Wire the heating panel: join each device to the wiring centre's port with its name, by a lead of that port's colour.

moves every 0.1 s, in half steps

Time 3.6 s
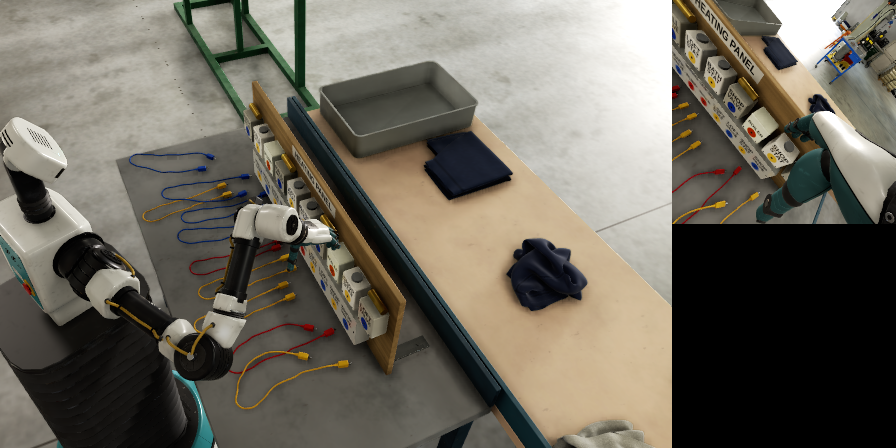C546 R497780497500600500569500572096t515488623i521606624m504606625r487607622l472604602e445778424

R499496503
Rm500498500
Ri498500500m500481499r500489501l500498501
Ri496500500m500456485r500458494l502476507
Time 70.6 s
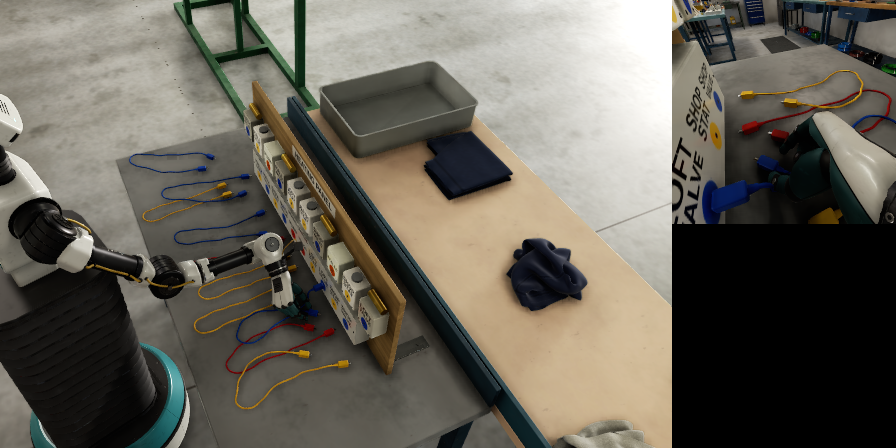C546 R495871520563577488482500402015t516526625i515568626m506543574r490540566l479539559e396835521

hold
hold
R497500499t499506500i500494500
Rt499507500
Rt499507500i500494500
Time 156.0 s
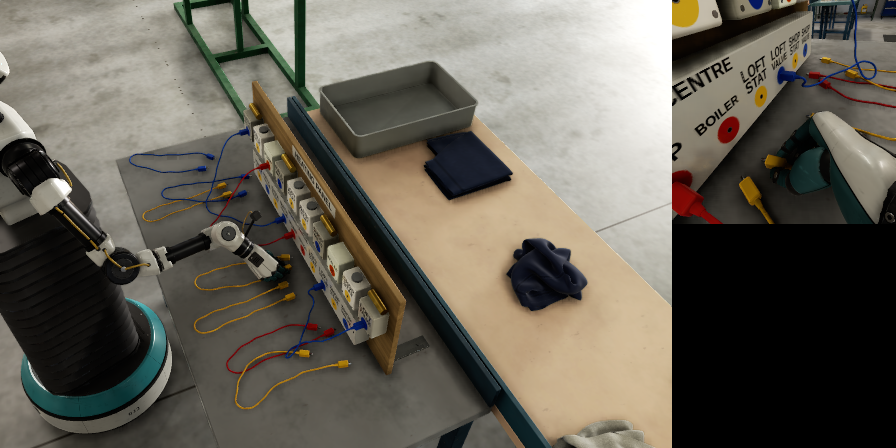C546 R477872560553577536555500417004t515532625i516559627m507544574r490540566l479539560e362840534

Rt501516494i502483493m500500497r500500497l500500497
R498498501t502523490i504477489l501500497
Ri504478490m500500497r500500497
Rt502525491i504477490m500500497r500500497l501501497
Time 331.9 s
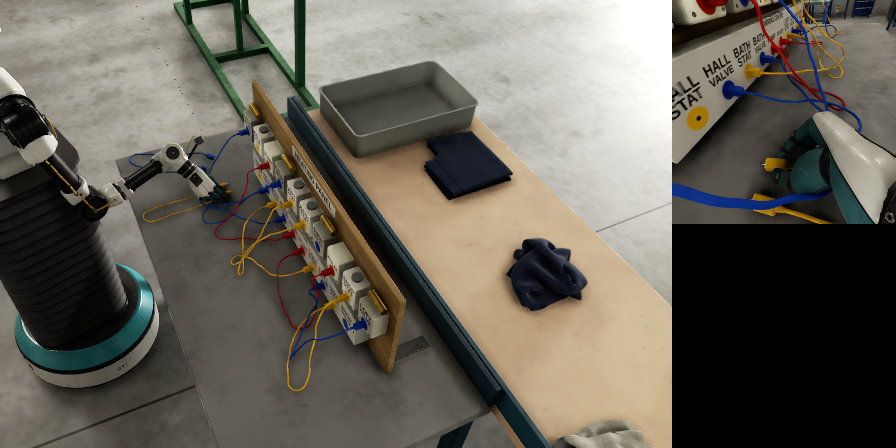C546 R420870642557577528544500410003t513532624i517556626m506544565r490541557l479540552e316855610

R527446508502506499500
R541444512500508500500m500501499r500501499l500501499
R551450513500510500500
R555464517499508498500
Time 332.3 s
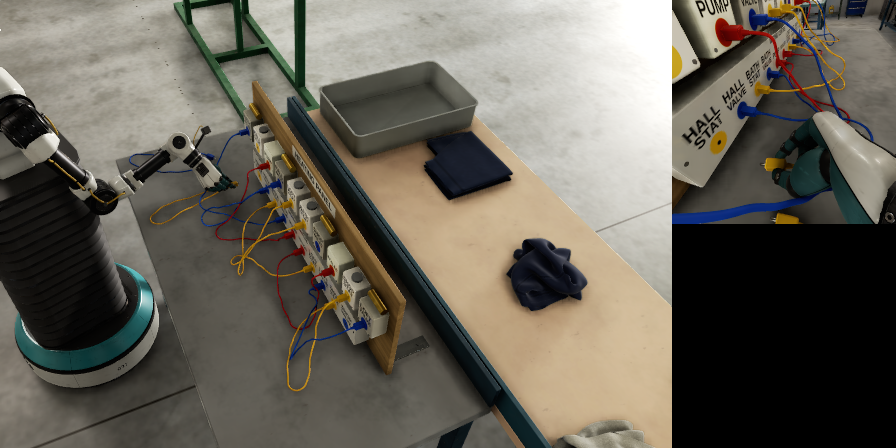C546 R428861644559577526540501408003t513532624i517556626m506545563r490542556l478542551e325851615

R555478520499506498500r499501499
R547490522
R533494518
R517496511500500500500
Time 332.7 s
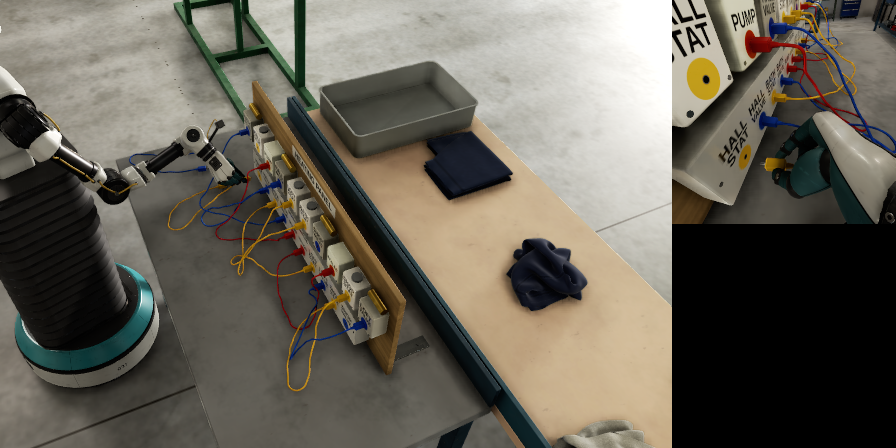C546 R438858648560576524537500407003t513532624i517556626m506545563r490542555l478542550e333846622

hold
R500496500
hold
hold
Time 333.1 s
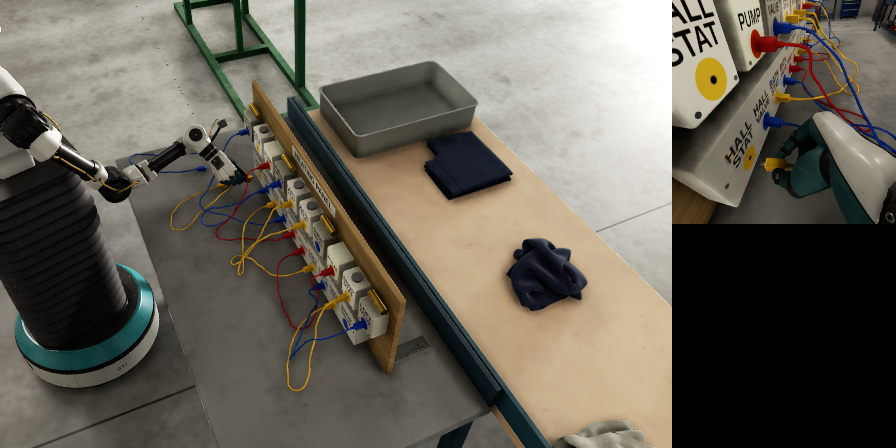C546 R439858648560576524537500407003t513532624i517556626m506545563r490542555l478542550e334845622

R499496503502504499500
R500496504501508497500
R503496505501512497500
R505496504501516497500
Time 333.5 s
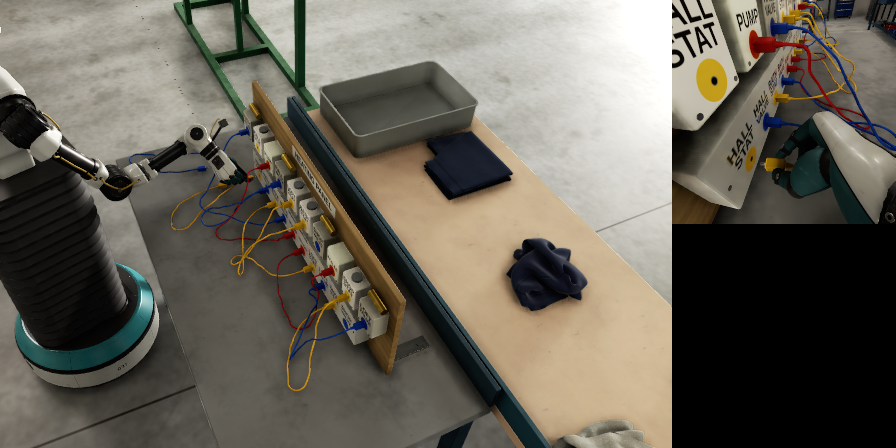C546 R439858649562576522533500406003t513532624i517556626m506545563r490542555l478542550e334844624

R505496504501516497500
R502496504501512497500
R503496505
R507494505
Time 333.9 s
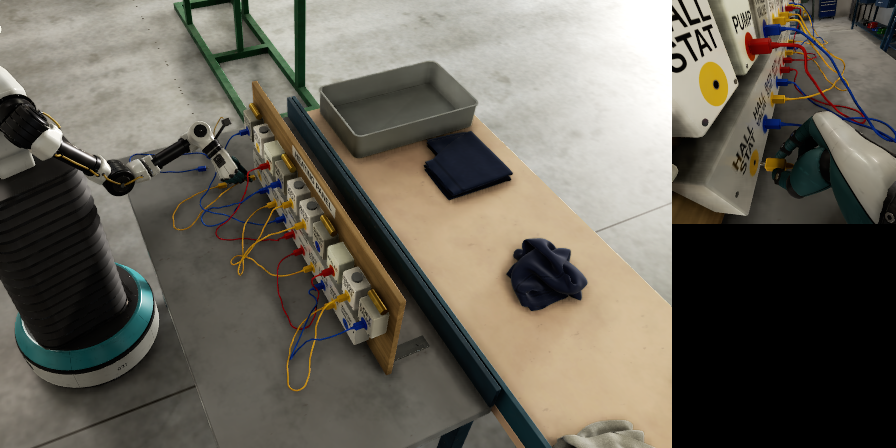C546 R441858650564575517525500403003t513532624i517556626m506545563r490543555l478542550e336842628

R508494507500502500500
R507496505
R506498506500504500500
R504496507500506500500
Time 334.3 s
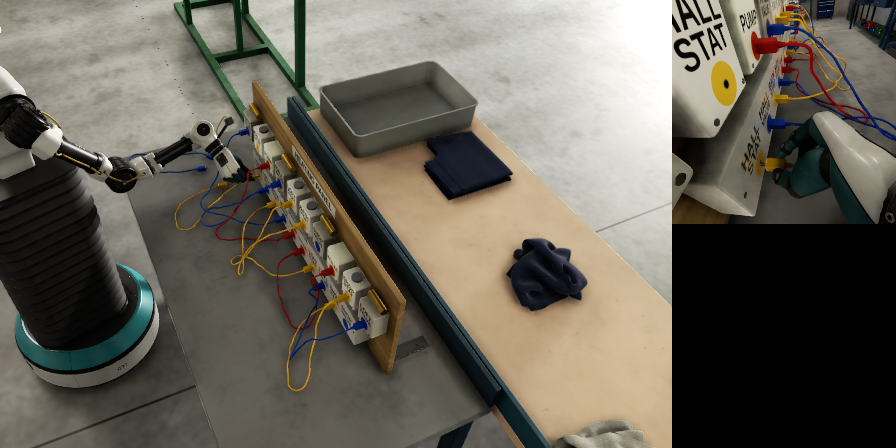C546 R443858650564575516524500403003t512532624i517556626m506545563r490543555l478542550e338840629

R504494507
hold
hold
R505498509500506500500t507527490i504472486r500501500
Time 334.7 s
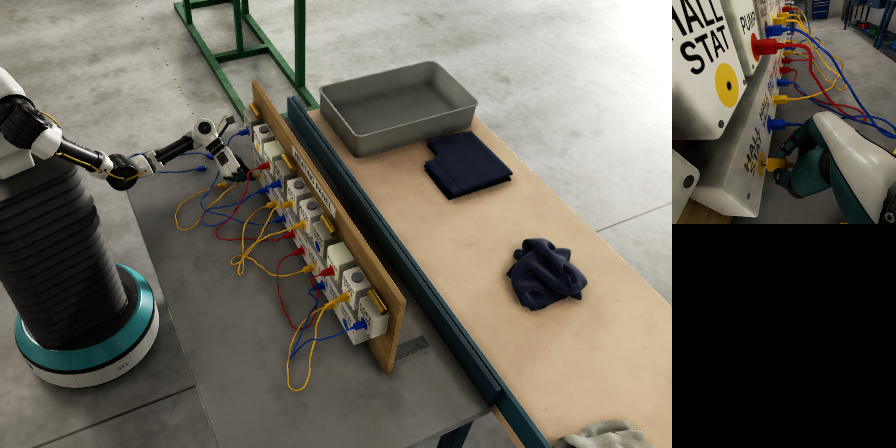C546 R443858651565575514521500402003t511533624i517556626m506545563r490542555l478542550e338839631

R509500513500512500500t508533485i506466481
R512498518502512499500t509534484i506465479
R515500519502508499500i507464479
R517500518502504499500i507464480
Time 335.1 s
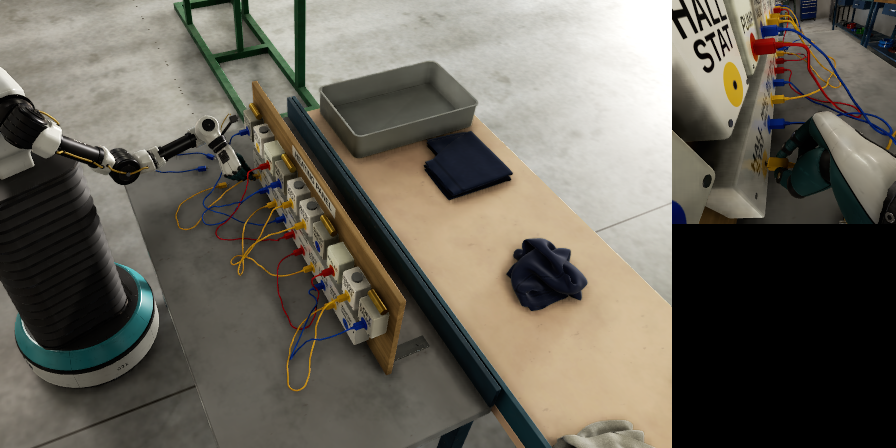C546 R444858652566575509514500401001t510535623i516557626m506545563r490543556l478542550e341835635

R519500517500502500500t510532485
R515502515
Rt512530487
hold
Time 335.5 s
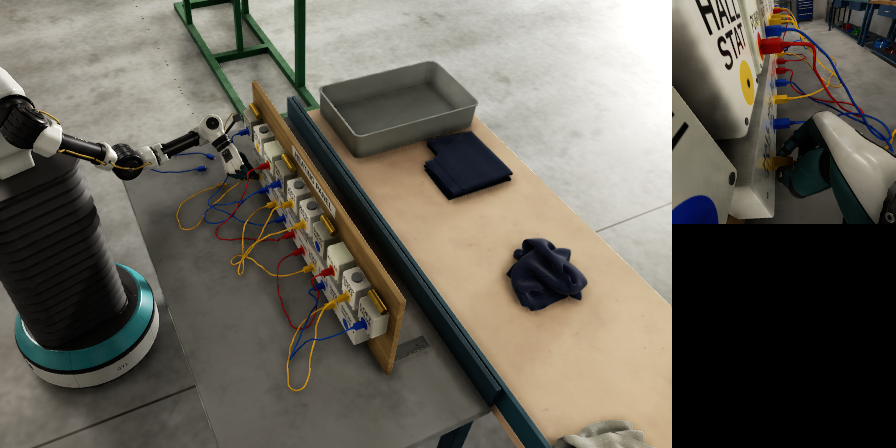C546 R446858653566575508512500401000t509537622i516559627m506545563r490543556l478542550e343833637

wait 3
R506500511
hold
R508500510
R509500511t514528487i508461478
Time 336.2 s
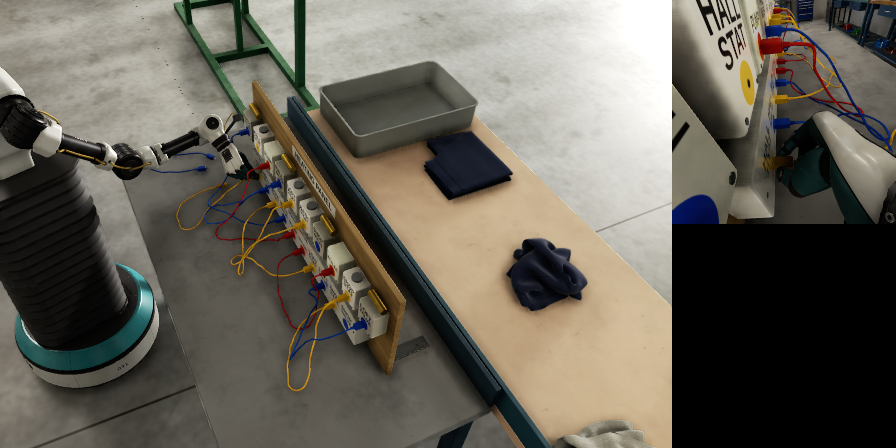C546 R446858653566575508512500401000t509537622i516559627m506545563r490543556l478542551e343832637

R510500510
R511500512
hold
Rt510530486i508462479
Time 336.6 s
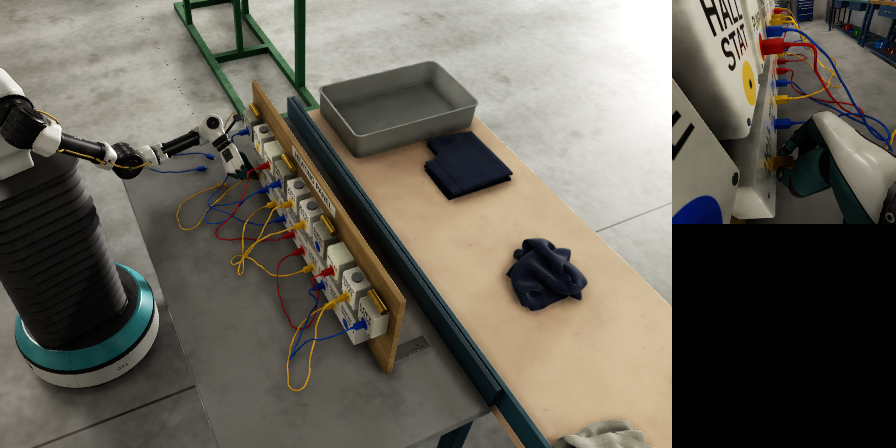C546 R447858653566575508512499401000t508537622i516559627m506545563r490543556l478542550e343832637

hold
hold
hold
hold
R504500507502498499500t507516495i504479492
